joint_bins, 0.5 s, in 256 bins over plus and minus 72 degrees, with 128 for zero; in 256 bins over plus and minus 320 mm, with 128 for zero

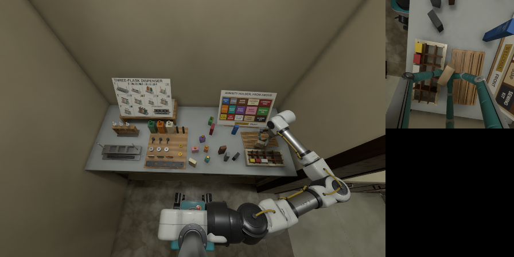R joints 70 74 -72 103 86 -89 47, 513 -482 140, -1 4 -100, 94 -33 -2, 14, tips 0 -27 199, 5 4 199, -5 4 199. Torso joints 411. Base. Camera 53 -9 1099, 50 2 -87, 3 -100 -1

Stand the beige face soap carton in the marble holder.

120 150 128 137 134 135 92 0 128 128 128 128 128 128 128 128 128 128 128 128 128
